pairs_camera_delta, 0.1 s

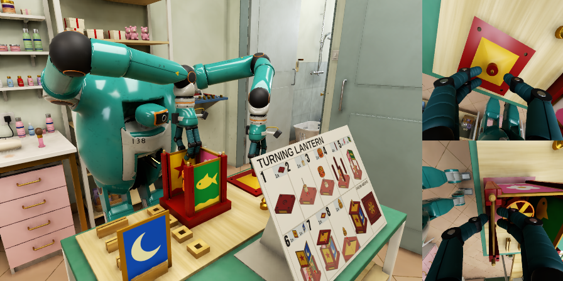R -77 42 832, 1 97 24, 66 17 -73, 14, tips 0 -16 145, 12 15 146, -12 15 147. L 164 79 964, 1 95 30, -48 27 -83, 38, tips 0 28 145, 12 -27 147, -12 -27 146. Base. Camera 459, -1 -95 -30

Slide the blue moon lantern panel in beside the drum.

R: position x=+0 y=-2 z=-1 grip=+2 thumb thumb_x=+0 thumb_y=-1 thumb_z=+0 index index_x=+0 index_y=+1 index_z=+0 middle middle_x=+0 middle_y=+2 middle_z=+0 | L: position x=+0 y=+0 z=+0 grip=-1 thumb thumb_x=+0 thumb_y=+0 thumb_z=+0 index index_x=+0 index_y=+0 index_z=+0 middle middle_x=+0 middle_y=+0 middle_z=+0 | base forward=+0 left=+0 turn_left=+0.0
